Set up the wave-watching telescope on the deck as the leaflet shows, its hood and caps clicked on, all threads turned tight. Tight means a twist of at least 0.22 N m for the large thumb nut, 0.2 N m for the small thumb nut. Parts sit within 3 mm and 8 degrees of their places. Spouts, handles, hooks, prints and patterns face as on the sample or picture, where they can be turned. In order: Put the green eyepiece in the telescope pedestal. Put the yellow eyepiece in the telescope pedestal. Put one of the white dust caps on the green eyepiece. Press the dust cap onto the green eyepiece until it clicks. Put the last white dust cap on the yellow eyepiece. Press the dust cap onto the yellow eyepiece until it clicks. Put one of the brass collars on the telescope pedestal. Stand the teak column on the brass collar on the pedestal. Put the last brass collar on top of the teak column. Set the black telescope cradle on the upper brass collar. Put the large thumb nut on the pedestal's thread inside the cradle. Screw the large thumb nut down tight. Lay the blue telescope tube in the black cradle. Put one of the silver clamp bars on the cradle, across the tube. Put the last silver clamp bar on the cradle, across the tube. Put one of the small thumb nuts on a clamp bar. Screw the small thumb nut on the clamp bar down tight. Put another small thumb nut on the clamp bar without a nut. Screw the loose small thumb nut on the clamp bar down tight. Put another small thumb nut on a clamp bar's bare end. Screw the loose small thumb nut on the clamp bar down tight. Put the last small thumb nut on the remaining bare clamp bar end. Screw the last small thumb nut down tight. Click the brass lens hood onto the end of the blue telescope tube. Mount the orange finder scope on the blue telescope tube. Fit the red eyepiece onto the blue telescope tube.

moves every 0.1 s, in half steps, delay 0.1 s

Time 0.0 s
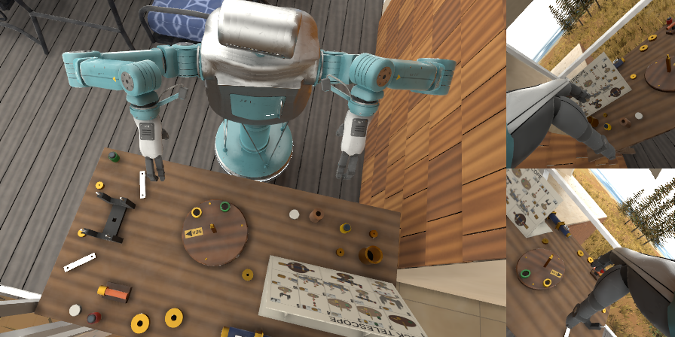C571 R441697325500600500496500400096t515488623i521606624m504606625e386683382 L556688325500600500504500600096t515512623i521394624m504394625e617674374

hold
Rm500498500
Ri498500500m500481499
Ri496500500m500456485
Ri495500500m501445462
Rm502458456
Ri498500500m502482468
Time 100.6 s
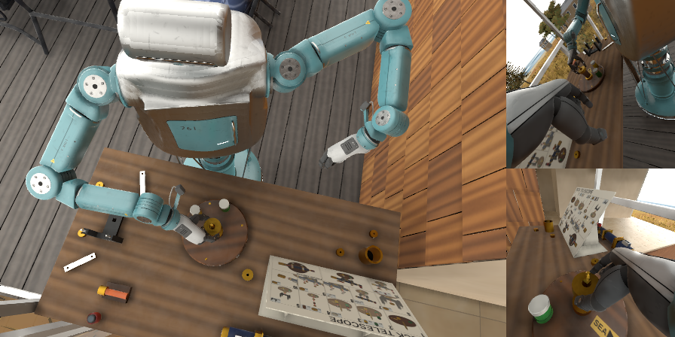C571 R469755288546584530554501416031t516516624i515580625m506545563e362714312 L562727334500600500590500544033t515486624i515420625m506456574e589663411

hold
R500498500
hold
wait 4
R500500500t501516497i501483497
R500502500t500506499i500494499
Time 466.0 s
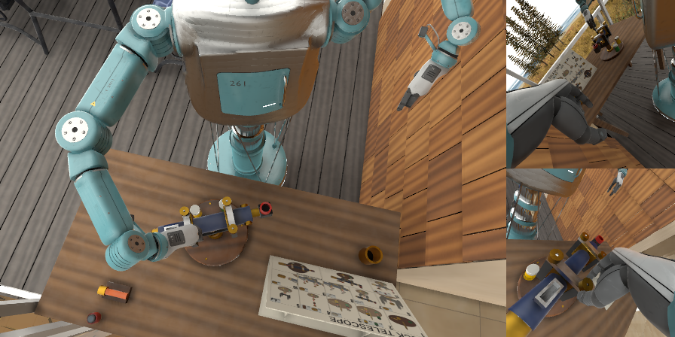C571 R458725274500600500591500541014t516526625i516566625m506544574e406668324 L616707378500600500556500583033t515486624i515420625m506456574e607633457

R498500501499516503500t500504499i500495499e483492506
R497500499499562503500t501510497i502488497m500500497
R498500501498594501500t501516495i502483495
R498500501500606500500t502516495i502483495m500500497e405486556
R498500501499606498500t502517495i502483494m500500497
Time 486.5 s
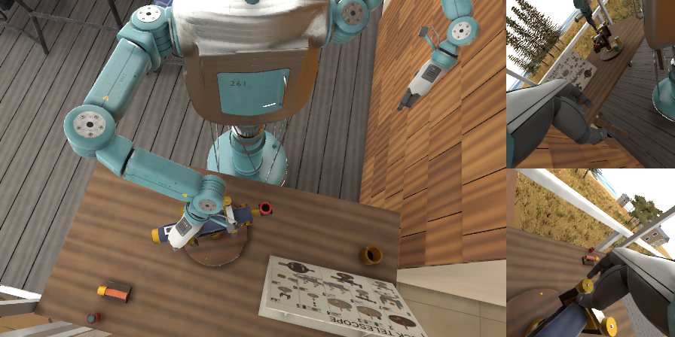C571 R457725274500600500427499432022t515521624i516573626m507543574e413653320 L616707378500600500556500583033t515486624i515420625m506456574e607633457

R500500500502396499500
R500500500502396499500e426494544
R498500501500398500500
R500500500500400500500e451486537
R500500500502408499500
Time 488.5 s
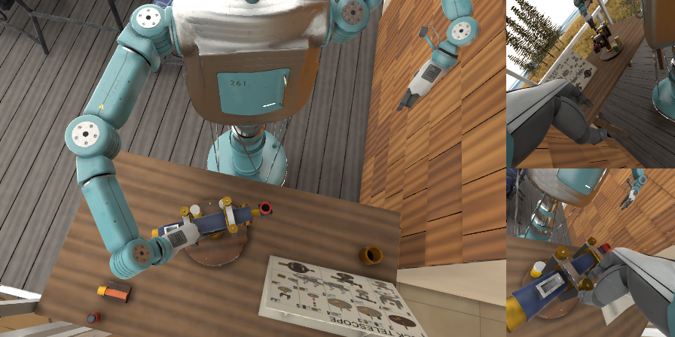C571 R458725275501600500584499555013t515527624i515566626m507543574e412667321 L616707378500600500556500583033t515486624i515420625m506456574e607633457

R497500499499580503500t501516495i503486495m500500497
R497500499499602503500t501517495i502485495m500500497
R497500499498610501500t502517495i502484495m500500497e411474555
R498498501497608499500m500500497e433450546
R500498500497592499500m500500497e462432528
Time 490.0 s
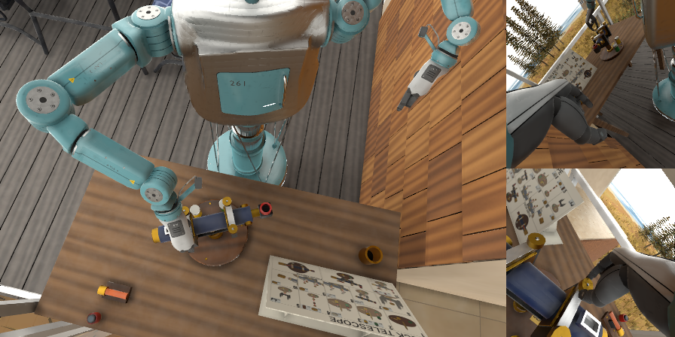C571 R457725275499600501518501402011t515529624i516564625m507545563e393651331 L616707378500600500556500583033t515486624i515420625m506456574e607633457

R502498499498618501500e586510448
R502498499500618500500 Le497502499
R502498499500616500500
R502498499500616500500
R503498501501606502500t503510498i501492498e582524477
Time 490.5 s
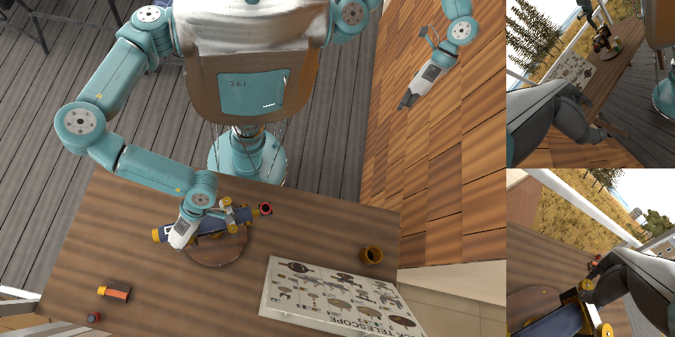C571 R457725274500600500433500426011t514528624i516564625m507545563e413654320 L616707378500600500556500583033t515486624i515420625m506456574e606633457

R503498501501588502500t501501500i500499500
R502498499501560502500t500499500i500501500e546508490
R503500501502530499500t501498500i500501500
Rt501498500i500502500
R501500502t500497500i500502500
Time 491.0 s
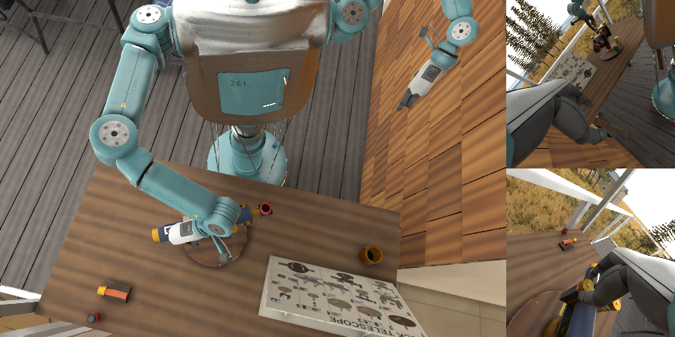C571 R457725274499600499400499492014t514527625i516566626m507545563e427658317 L616707378500600500556500583033t515486624i515420625m506456574e607633457

Rt500494500i500506500m500499504
Rt501495500m500499507
Rm500499507
Rm499500506
Rm499500504
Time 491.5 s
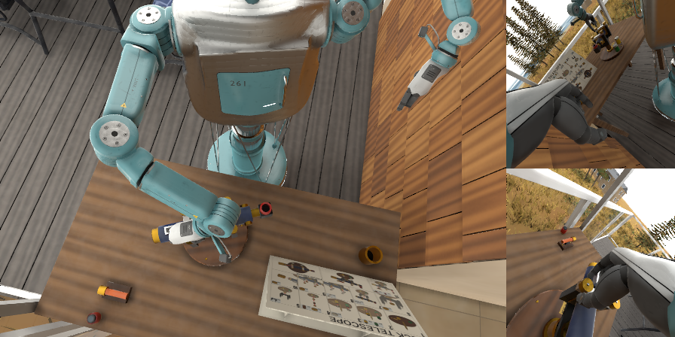C571 R458725274500600500400500492022t515521625i516572626m507543568e427658317 L616707378500600500556500583033t515486624i515420625m506456574e607633457

R500500500500488500500m500500503
R500500500500470500500
R500500500500440500500e462478508
R499500498500412500500
R498498501500398500500
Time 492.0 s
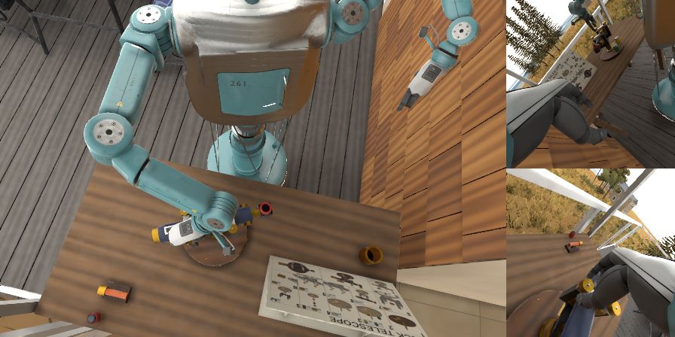C571 R458725274500600500404500471023t515520625i516573626m507543574e423656317 L616707378500600500556500583033t515486624i515420625m506456574e607633457

R498500501500396500500e423474528
R500500500500396500500
R500500500500396500500
R501500502502396499500e419490545
R498500501502396499500
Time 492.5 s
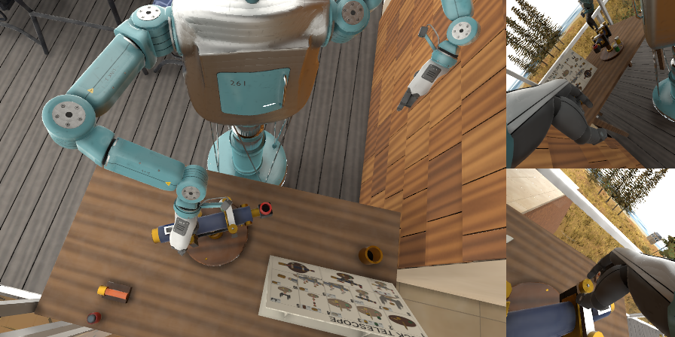C571 R458725274499600500465499406023t515520625i516573626m507543574e403650325 L616707378500600500556500583033t515486624i515420625m506456574e607633457

R500498500500398500500
R500500500502404499500e461486531 Le500500500
R499500498502416499500e488472517
R498500496499432498500
R498500496499442498500
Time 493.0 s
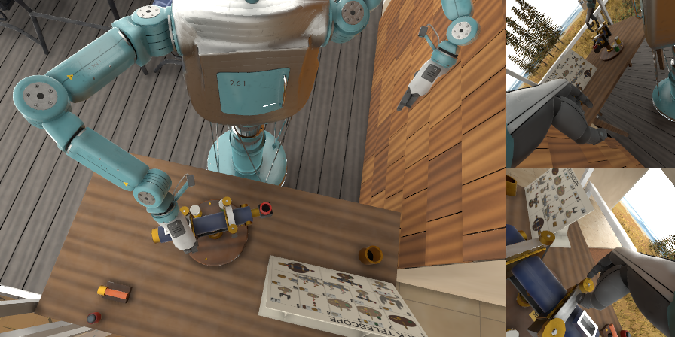C571 R458725275499600501543501410023t515520625i516573626m507543574e391647333 L616707378500600500556500583033t515486624i515420625m506456574e607632457

R499500498500446500500e496520500
R501500497500442500500e486550504
R500502500500438500500e489570500
R500498500500434500500e500572496
R500498500500424500500e518568486
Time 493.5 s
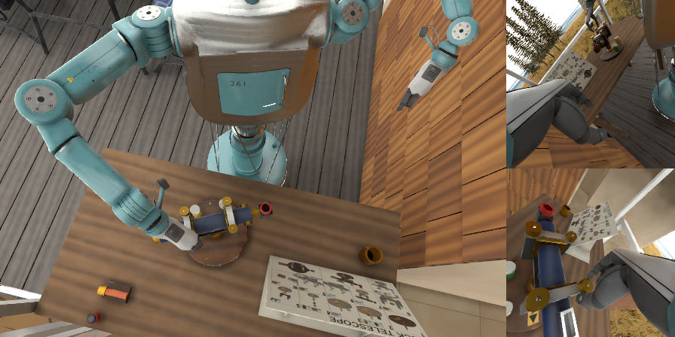C571 R458726274499600500583501444023t515521625i516573626m507543574e390653334 L616707378500600500556500583033t515486624i515420625m506456574e606633457

R501502502500410500500t500501500i500498500
R500502500500398500500t500506500i500494500
R502500499500394500500
R503498501500404500500t500505500i500493500
R503500501500422500500t500505500i500494500
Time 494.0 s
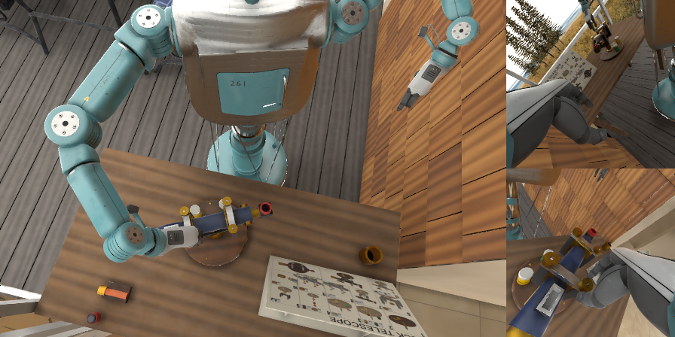C571 R457725274500600500597500525016t516525625i516569626m507543574e402666326 L616707378500600500556500583033t515486624i515420625m506456574e607633457

R500500500499464503500t499500500i499497500e542494481
R497500499499514503500t500506498i500494498
R497500499499562503500t500512496i501489496m500500497
R497502499499594503500t502518495i503483494e409488545
R498500501498608501500i503484495m500500497
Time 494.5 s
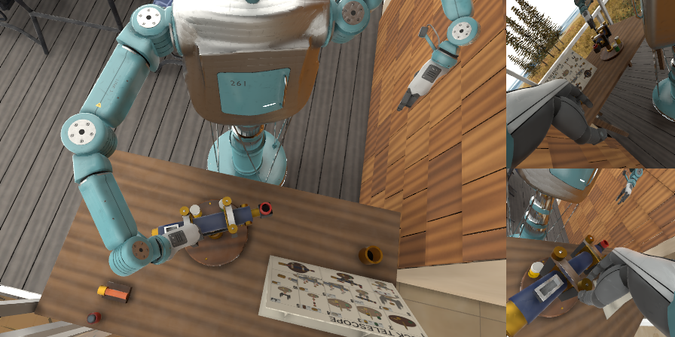C571 R458725274500600500592500539012t514527624i515564625m507543573e406666324 L616707378500600500556500583033t515486624i515420625m506456574e607633457

R498498501498610501500m500500497e422464550
R498498501499600498500i502484495m500500497e448444536
R499498503499582498500m500500497e471430524
R499498503499568498500
R501500502499562498500m500500497
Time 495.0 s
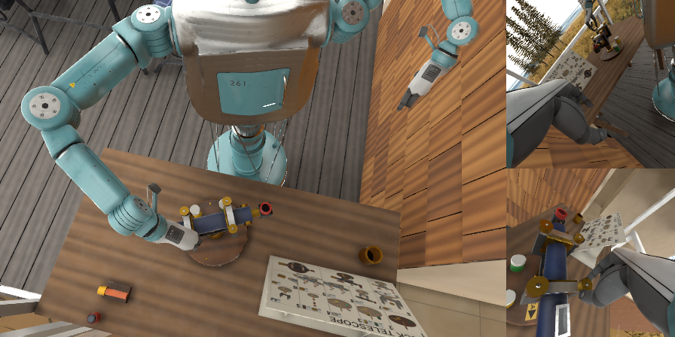C571 R457725274499600500589501454010t514528624i515564625m507543568e390655333 L616707378500600500556500583033t515486624i515420625m506456574e607633457

R502500504499562498500e503464501
R502498504500562500500
R502500504500562500500t504516496m500501497
R503500501498566501500
R503498501498582501500e520508482
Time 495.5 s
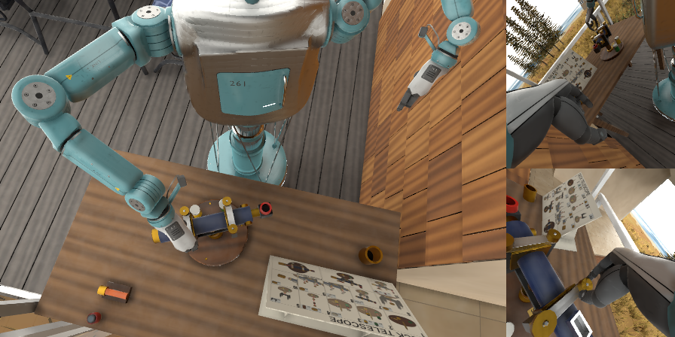C571 R457726274499600501552501415010t514529624i515564625m507544565e390649334 L616707378500600500556500583033t515486624i515420625m506456574e607633457

R503498501497602499500
R504498500497612499500e564508456
R504498500498616501500 Le498502501
R504498500498616501500e593506449
R504498498496616502500
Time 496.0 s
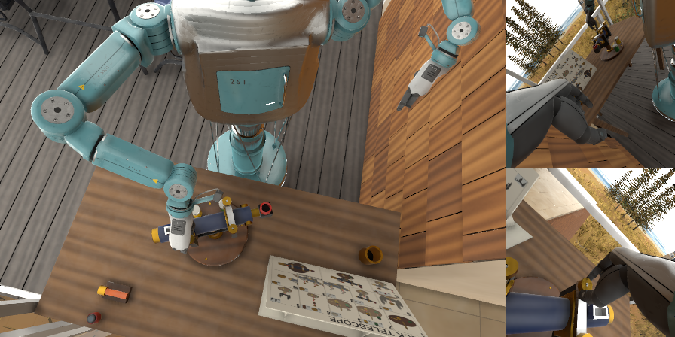C571 R457725275500600501468501405011t514528624i515564625m507544563e402651326 L616707378500600500556500583033t515486624i515420625m506456574e607632457

R504498498496616502500
R504498498498614501500t504513496i502487496e588524471
R504498498498598501500t502505499i501495499
R504498498498574501500t500499500i500501500
R503498497498544501500t500499500i500501500
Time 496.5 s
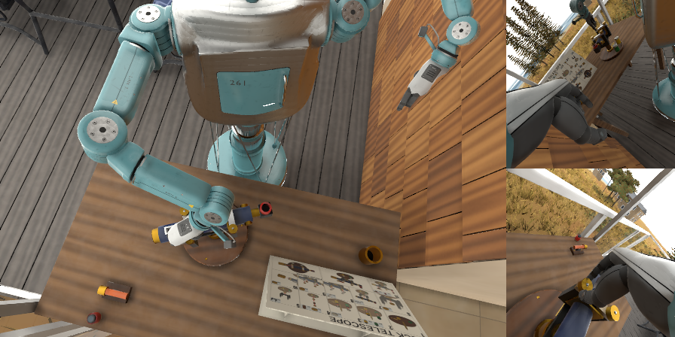C571 R457726275500600500404500474011t514528624i515564625m507544563e423656317 L616707378500600500556500583033t515486624i515420625m506456574e607632457

Rt501498500i500501500
Rt501497500i500501500
Rt500495500i500504499m500500501
Rt500495500i500507499m500499506
R500500500t501496500i500505500
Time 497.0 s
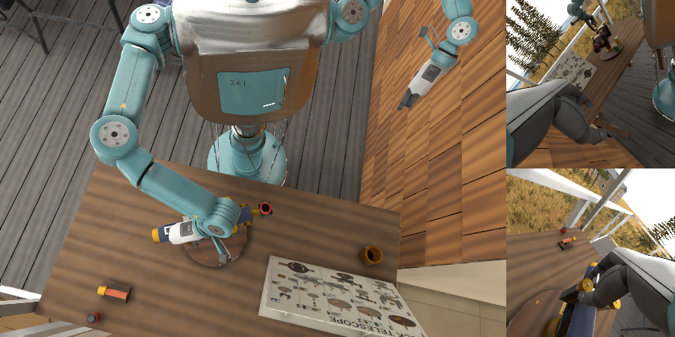C571 R458725274500600500400500493017t514524624i515568626m507544563e427658317 L616707378500600500556500583033t515486624i515420625m506456574e607632457

Rm499500506
R500500500500494500500m499500506
R500500500500480500500
R500500500500456500500m500500502
R498500501500426500500m500500502
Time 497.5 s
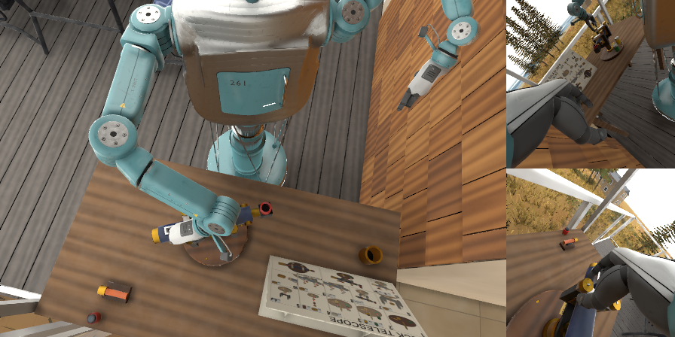C571 R458725274500600499401500487023t515521624i515573626m506543572e426658317 L616707378500600500556500583033t515486624i515420625m506456574e607632457

R498500501501404502500e436470518
R498500501501396502500
R500498500502396499500
R500500500502396499500e416486538
R500500500502396499500
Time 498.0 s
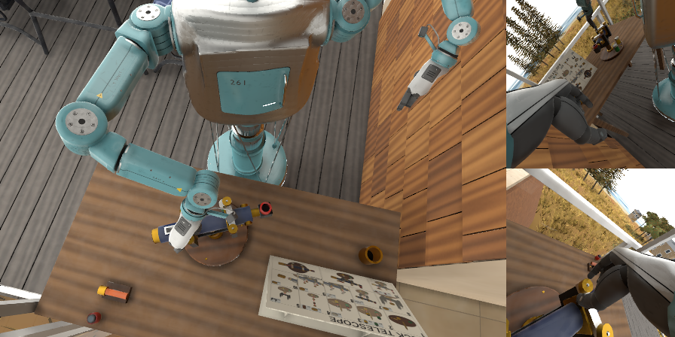C571 R458725274499600500441499420023t515521624i515573626m506543574e409652322 L616707378500600500556500583033t515486624i515420625m506456574e607632457

R500500500502396499500e426492544
R500498500500398500500
R498500501500400500500e451486537
R498500501502408499500
R499500498501424497500e491472513 Le502500499
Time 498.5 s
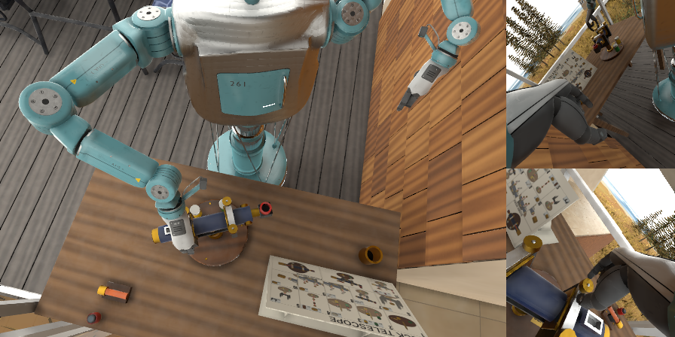C571 R458725275498600500528500404023t515521624i515573626m506543574e392650332 L616707378500600500556500583033t515486624i515420625m506456574e606633457

R500500496501436497500
R500498496500442500500e498502501
R500498496498442501500e490540502
R498502501500438500500e489566500
R498502501500434500500e497572497
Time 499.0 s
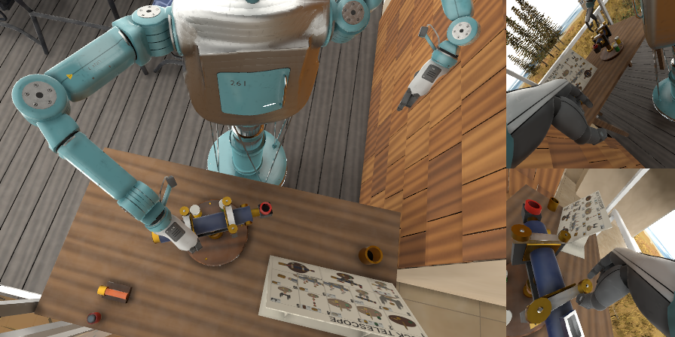C571 R458725274499600500577501436023t515521624i515573626m506543574e390649334 L616707378500600500556500583033t515486624i515420625m506456574e607633457

R500500500500428500500e511572491
R500500500500414500500
R501500502500400500500t500504500i500495500
R503500501500394500500t500510500i500489500
R502500499500400500500t500503499i500496499
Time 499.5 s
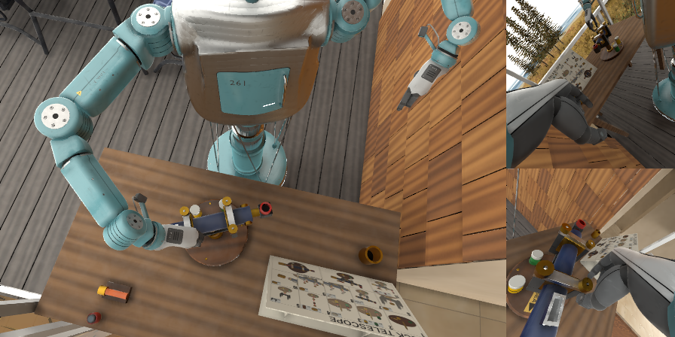C571 R457725274499600500600501501022t515521624i515573626m506543574e396665329 L616707378500600500556500583033t515486624i515420625m506456574e607633457

R502500499500416500500t500499500i500498500
R500498500501448502500t500501500i500496499
R500498500499500503500t501509499i501489498m500500498e501492497
R499500498499546503500t500500501i500499500m500501500e450488520
R497500499498580501500t500502500i500498500
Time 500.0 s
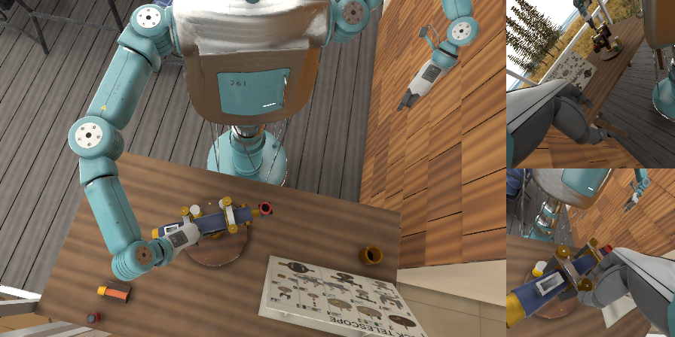C571 R458725274500600500585500552012t515526624i515564625m506543574e411667322 L616707378500600500556500583033t515486624i515420625m506456574e607633457

R497500499500598500500t501508498i501492498m500500499
R498500501500604500500t502515495i502485495m500500497e416478553
R498500501499600498500t502516495i502483494
R498500501497588499500t503516496i503482495m500500497e456460533
R499498503497578499500i503483495m500500497
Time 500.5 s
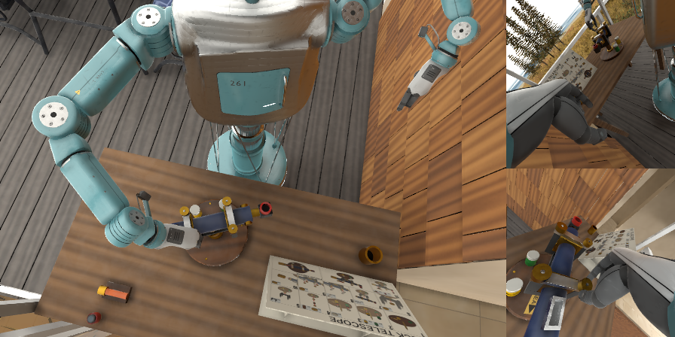C571 R457725274498600500599502484011t514528624i515564625m506544572e392662332 L616707378500600500556500583033t515486624i515420625m506456574e607633457

R501498502499572498500m500500497
R502500504499570498500m500500497e489488509
R502500504499568498500e491516509
R502500504500576500500m500500497e497544503
R503500501500588500500
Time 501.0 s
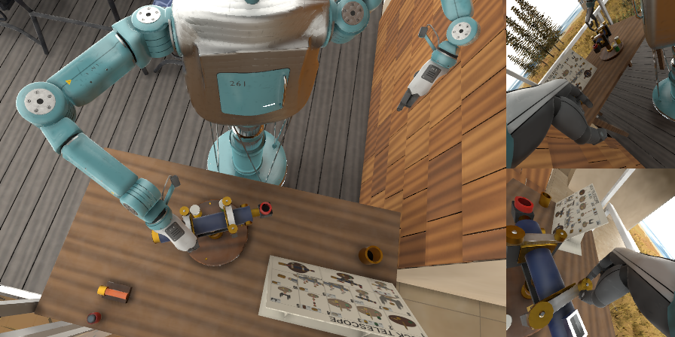C571 R457725274499600500563501422011t513529624i516564625m506544567e387658336 L616707378500600500556500583033t515486624i515420625m506456574e607633457

R503500501497592499500t502508498i501490497m500500499
R503498501496582500500t500501500i500499500m500500501
R503498501497552499500t500499500i500501500m500500502
R503498501498508501500t500499500i500502500
R502500499500466500500t501498500i500502500
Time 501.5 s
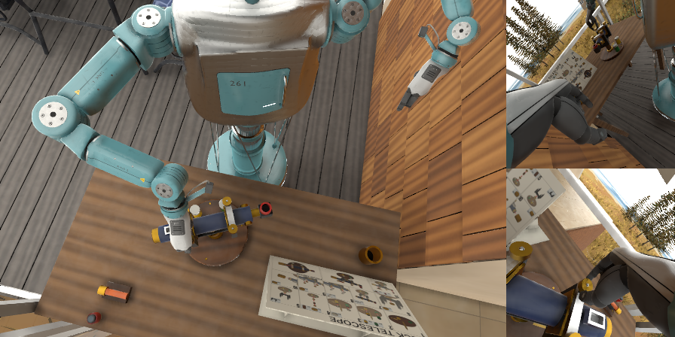C571 R457725274500600500501500400013t512527624i515566626m506544566e392664332 L616707378500600500556500583033t515486624i515420625m506456574e607633457

R500500500500428500500t501498500i500502500
R500500500500410500500t502493500i500506500m500500502
R498500501500412500500m500499504e482476514
R499500498500420500500t502497500m500500505
R499498498500424500500t501499500m500500505
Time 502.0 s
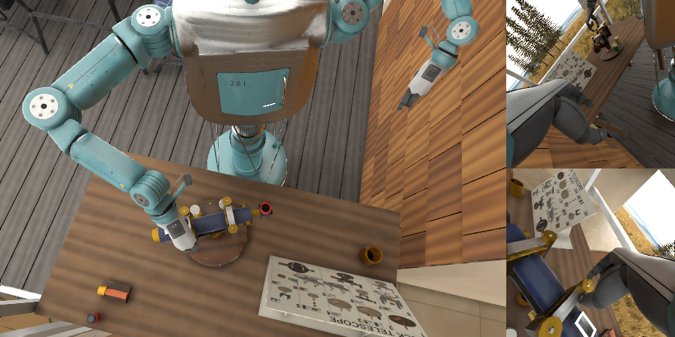C571 R458726275499600500554501416021t514521624i515572626m506544569e387662336 L616707378500600500556500583033t515486624i515420625m506456574e607633457

R499500498500424500500
R500500500500422500500e519532485
R501500502502412499500e533546476
R501500502502402499500
R503500501500396500500
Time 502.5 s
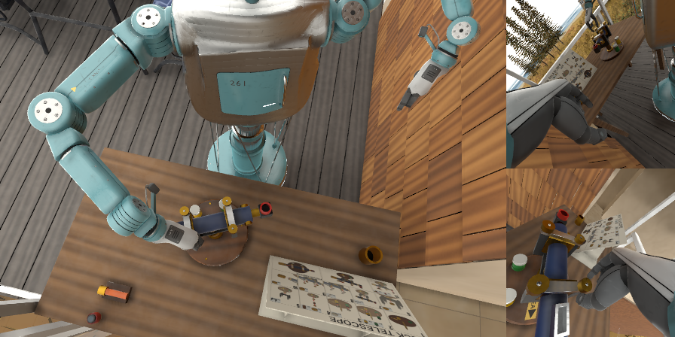C571 R457725274499600500595501470023t515520624i515573626m506544574e390666334 L616707378500600500556500583033t515486624i515420625m506456574e607633457

R503500501500396500500
R502500499500396500500
R500500500500400500500e610492448
R500500500499412503500
R499498498499432503500
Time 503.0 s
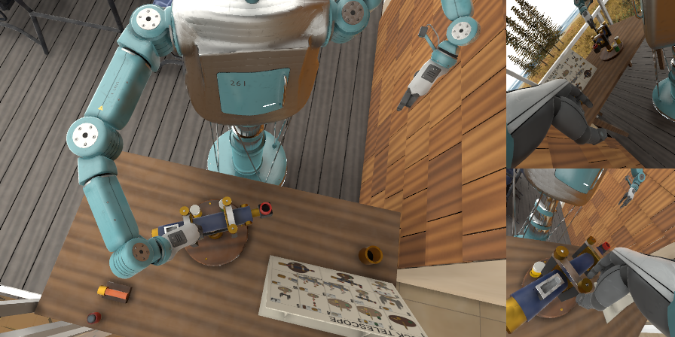C571 R458725275501600500582499557023t515520624i515573626m506544574e413670321 L616707378500600500556500583033t515486624i515420625m506456574e607633457

R499498498499460503500
hold
hold
R498502501
hold
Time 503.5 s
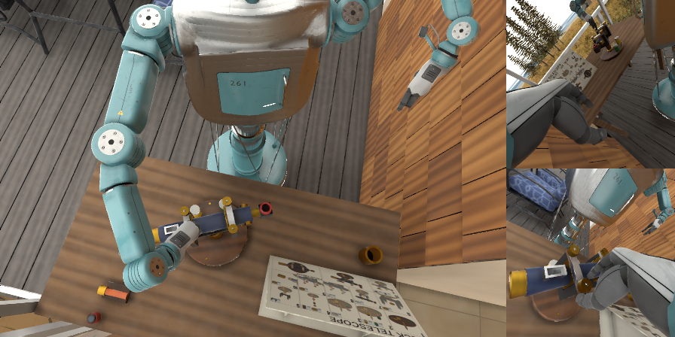C571 R458725274500600500560500580023t515520624i515573626m506544574e425668318 L616707378500600500556500583033t515486624i515420625m506456574e607633457

hold
hold
Rt500505500i500494500
R500502500
R500504500t500505500i500494500
Rt500504500i500494499
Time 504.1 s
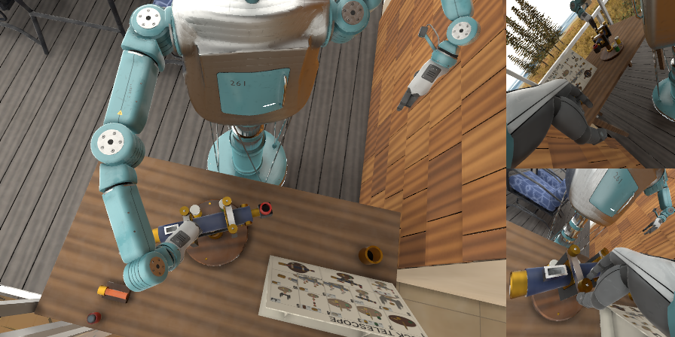C571 R458725275500600500560500580018t515524624i516569626m506544574e424668318 L616707378500600500556500583033t515486624i515420625m506456574e607633457

R500500500500502500500t500504500i500494499
Rt500504500i500499500
R499500498500504500500t499500500i500499500
R499500498500510500500t501513496i502485495m500500499
R500500500500518500500t503527490i505471488m500500497
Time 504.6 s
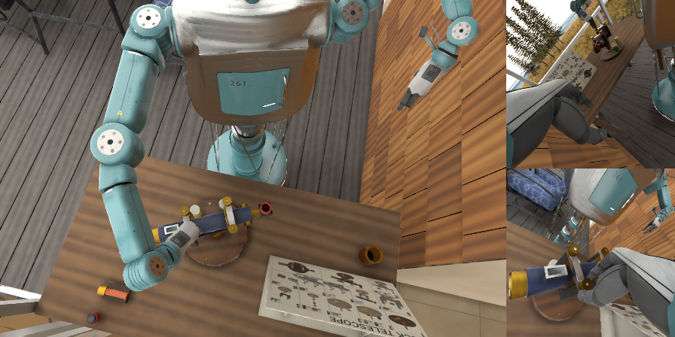C571 R458726274500600500561500579013t515527625i515566626m506544574e424669318 L616707378500600500556500583033t515486624i515420625m506456574e607633457

R500500500500526500500t504535484i506463481
R500498500500532500500i507465483m500500497e458496510
R500498500500534500500t504535484i507464482m500500497
R500498500499534498500m500500497
R500498500499534498500m500500497
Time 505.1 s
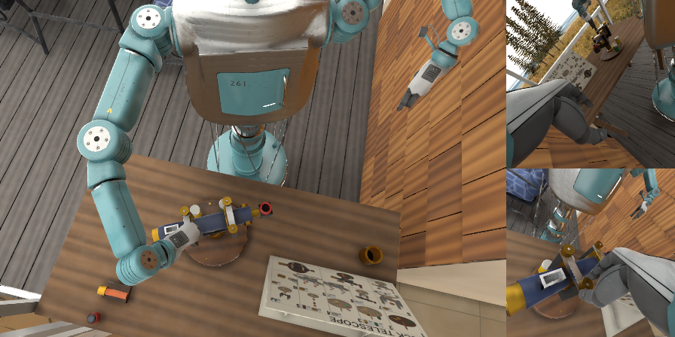C571 R457726274499600500578501563009t514530624i516564625m507544570e416669320 L616707378500600500556500583033t515486624i515420625m506456574e607633457

R500498500500534500500
R500500500500534500500t507535484m500500497
R500500500500534500500
R500498500499532498500i506465482m500500497
R500498500499532498500e466492517
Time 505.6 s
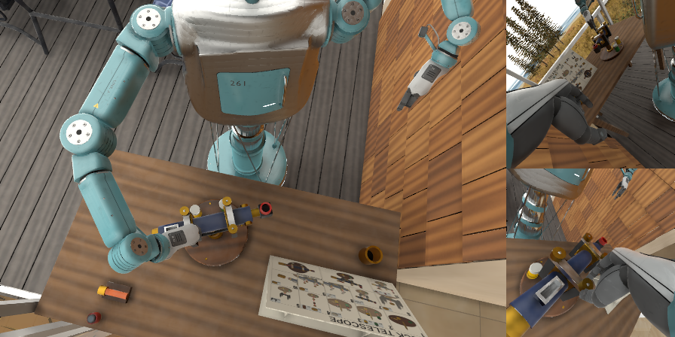C571 R458726275499600500593501537009t513530624i516563625m507544566e405669324 L616707378500600500556500583033t515486624i515420625m506456574e607633457

R499500498500534500500
R500498500500534500500t508535484m500501499
R500498500500534500500
R500500500500530500500
R499498498500520500500
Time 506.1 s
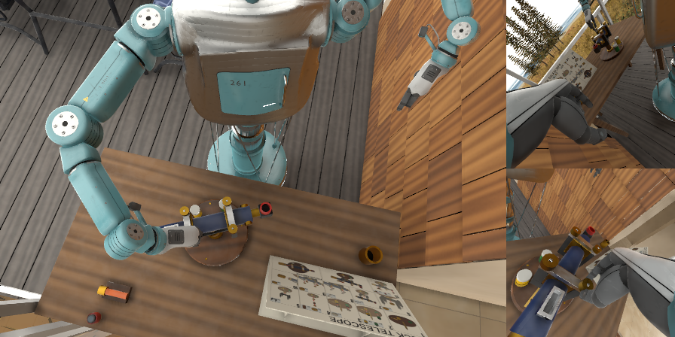C571 R458726275500600500600500508010t512529624i516563625m507545563e397668329 L616707378500600500556500583033t515486624i515420625m506456574e607633457

R499498498500514500500
R499498498497512499500t511535484i506465483
R499498498497512499500
R499498498500512500500
R499500498500512500500
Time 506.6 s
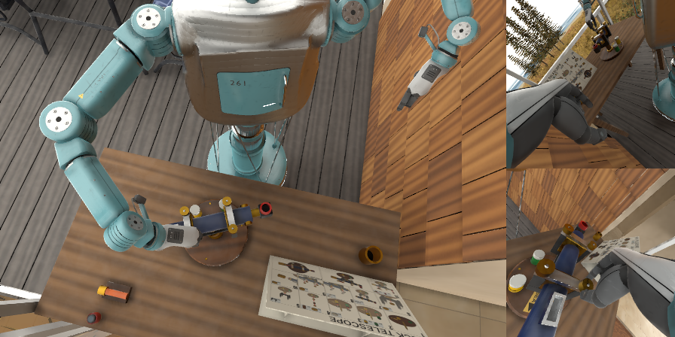C571 R457726275500600500600500495010t512530624i516563625m507545563e394668331 L616707378500600500556500583033t515486624i515420625m506456574e607633457

R499500498500512500500
R500498500500512500500t511536484
R500498500500512500500
R500500500500512500500
R500500500500512500500t512536483
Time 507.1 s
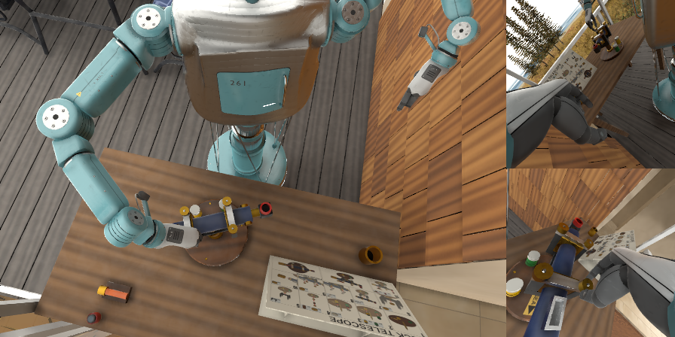C571 R458726275500600500599500485010t512529624i516563625m507545563e392667332 L616707378500600500556500583033t515486624i515420625m506456574e607633457

R499500498500518500500
R499500498500526500500
R500498500500528500500e486484508
R500498500500522500500
R499498498500516500500t514536483i506466483
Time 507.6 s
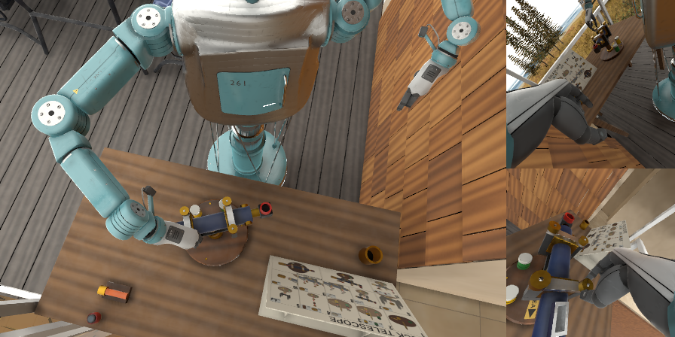C571 R458726275500600500595500469010t511529624i517563625m507545563e390666334 L616707378500600500556500583033t515486624i515420625m506456574e607633457

R500500500500512500500
R502500505500512500500
R503500507500512500500
hold
R502500505500504500500
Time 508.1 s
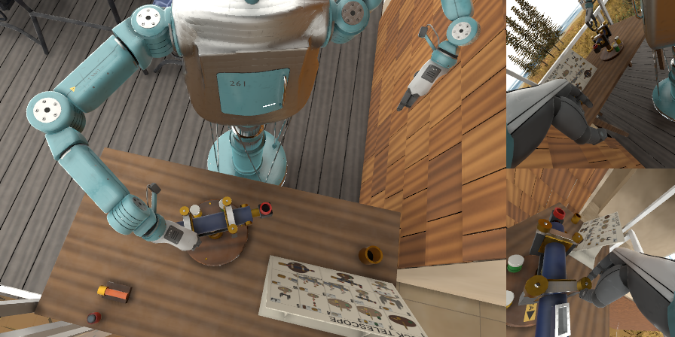C571 R457726274500600499590500457009t513530624i515563625m507545563e388664335 L616707378500600500556500583033t515486624i515420625m506456574e607633457

hold
hold
R502498505503502501500t510528489i505474489
Rt504510498i502491498
Rt500499500i500501500
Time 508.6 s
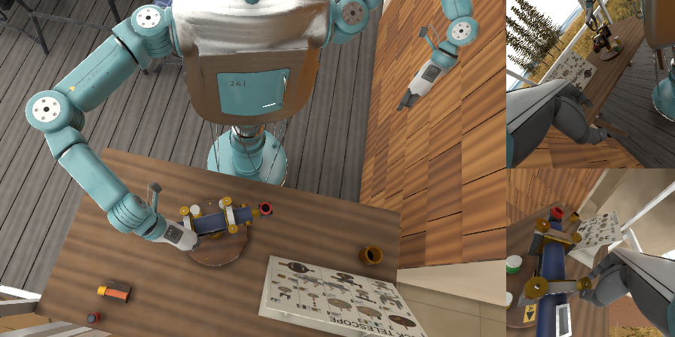C571 R457726274500600499590499456009t513530624i515563625m507545563e388664335 L616707378500600500556500583033t515486624i515420625m506456574e607633457

R502498505t500499500i500501500
Rt501499500i500501500
Rt502499500i500501500
Rt502494500i500505500m500500502
Rt503492500i500509500m500499505
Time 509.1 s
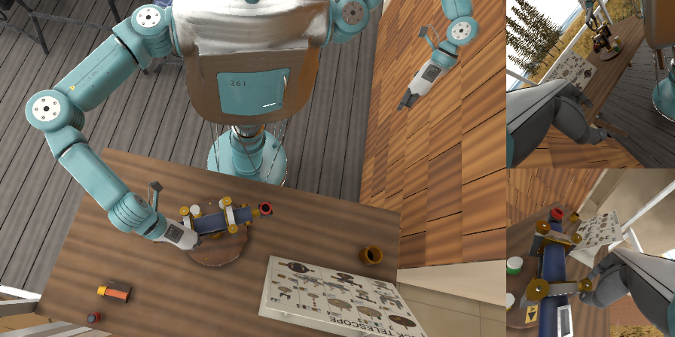C571 R457725274500600500589500455014t512527624i515566626m507545563e388664335 L616707378500600500556500583033t515486624i515420625m506456574e607633457

Ri500507500m500500506
Rt501498500i500503500m500500506
Rm500500506
Ri500499500
hold
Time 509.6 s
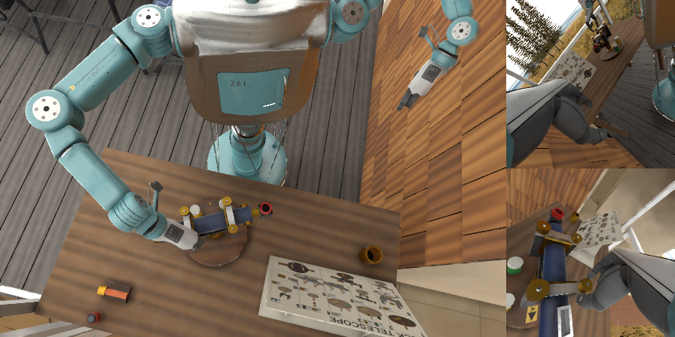C571 R457725274500600500589500455024t515520624i515574626m507544570e388664335 L616707378500600500556500583033t515486624i515420625m506456574e607633457

R500500500500492500500m500500501
R501498502500478500500
R501498502501454502500
R500500500503426501500
R502500499502408499500
